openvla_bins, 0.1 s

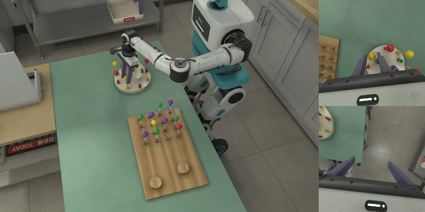R -129 -613 1642, 0 62 79, -29 -75 59, 128. L -179 -146 1435, -16 68 72, -57 -65 49, 40. Base. Camera 1148, 0 -62 -79

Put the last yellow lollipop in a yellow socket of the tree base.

128 128 128 128 128 128 255 128 128 128 128 128 128 79 128 128 128
